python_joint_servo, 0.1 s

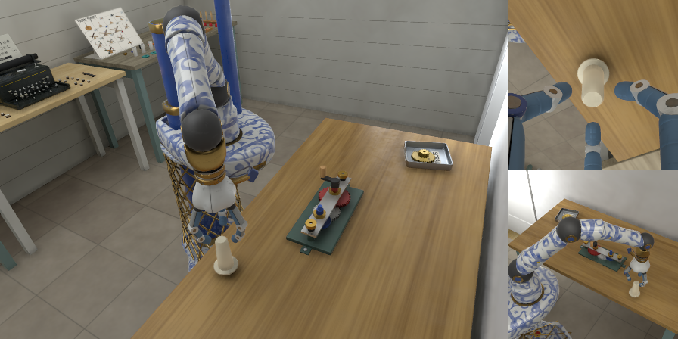R joints 41 37 15 80 -10 65 13, 514 -279 963, -1 1 -100, 79 -62 -1, 52, tips 0 -34 147, 29 17 147, -30 17 147. Torso joints 517. Base. Camera 1027 -524 1504, -68 46 -57, 60 79 -8
arm.servo_j([0.721, 0.650, 0.261, 1.394, -0.172, 1.132, 0.231])
arm.gripper.move(0.052)
arm.move_thumb(0.000, -0.034, 0.147)
arm.move_index(0.029, 0.017, 0.147)
arm.move_middle(-0.030, 0.017, 0.147)
torso.move(0.517)
base.move(0.000, 0.000, 0.000)

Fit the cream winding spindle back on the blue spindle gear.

arm.servo_j([0.724, 0.654, 0.258, 1.394, -0.175, 1.123, 0.226])
arm.move_thumb(0.000, -0.033, 0.147)
arm.move_index(0.030, 0.017, 0.146)
